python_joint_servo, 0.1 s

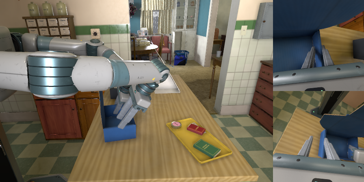R joints 91 31 -103 68 123 -99 32, 605 -215 135, -53 17 -83, -2 98 21, 44. L joints 84 4 -106 66 100 -101 -113, 588 58 42, -34 36 -87, -1 92 39, 26. Torso joints 753. Base. Camera 585 -827 523, 13 91 -39, 99 -16 -3
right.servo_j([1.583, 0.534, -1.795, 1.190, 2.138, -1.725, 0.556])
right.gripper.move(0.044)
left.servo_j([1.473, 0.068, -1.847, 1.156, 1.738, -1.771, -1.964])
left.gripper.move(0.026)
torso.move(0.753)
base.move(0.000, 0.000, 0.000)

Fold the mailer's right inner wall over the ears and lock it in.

right.servo_j([1.583, 0.534, -1.794, 1.188, 2.139, -1.727, 0.554])
left.servo_j([1.465, 0.015, -1.886, 1.093, 1.727, -1.822, -1.956])
left.gripper.move(0.044)
